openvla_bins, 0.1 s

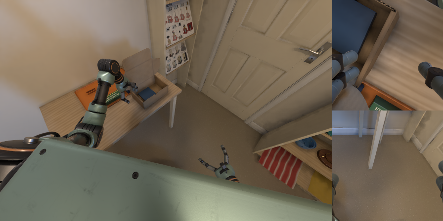R 269 257 648, -20 -45 87, 87 -50 -6, 126, tips 0 -75 146, 12 74 147, -12 74 147. L -225 -100 720, 17 43 89, -36 86 -36, 79, tips 0 50 145, 12 -47 147, -12 -46 146. Base. Head 12 58. Camera 685, 0 -53 -85

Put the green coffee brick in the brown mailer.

128 128 128 128 128 128 255 128 128 128 128 128 128 128 128 128 116 141 124 121 121 118 159 128 127 128 128 128 128 128 128 128 128 128 128 128 128
